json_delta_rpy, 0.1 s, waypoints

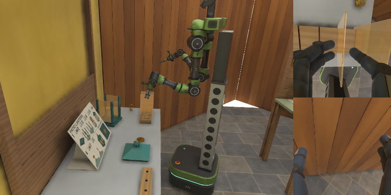R 519 -381 398, 69 -62 -37, -52 -79 33, 126, tips 0 -75 146, 12 74 147, -12 74 147. L 451 277 191, 29 -1 -96, 33 -94 11, 26, tips 0 22 146, 12 -21 147, -12 -21 147. Base. Camera -256 1855 875, 38 -85 -37, -91 -42 2

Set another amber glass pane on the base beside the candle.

{"right": {"position": {"x": 0.6, "y": -0.2, "z": 0.6}, "rotation": {"roll": 0.2, "pitch": -0.1, "yaw": 0.0}, "index": {"index_x": 0.0, "index_y": -0.1, "index_z": 0.0}, "middle": {"middle_x": 0.0, "middle_y": -0.1, "middle_z": 0.0}}, "left": {"position": {"x": 0.4, "y": -0.4, "z": -0.4}, "rotation": {"roll": 0.0, "pitch": -0.8, "yaw": 0.1}, "grip": 0.11, "thumb": {"thumb_x": 0.0, "thumb_y": -9.0, "thumb_z": 0.0}, "index": {"index_x": 0.0, "index_y": 8.0, "index_z": 0.0}, "middle": {"middle_x": 0.0, "middle_y": 9.0, "middle_z": 0.0}}, "base": {"forward": -0.1, "left": 0.3, "turn_left": 0.0}}
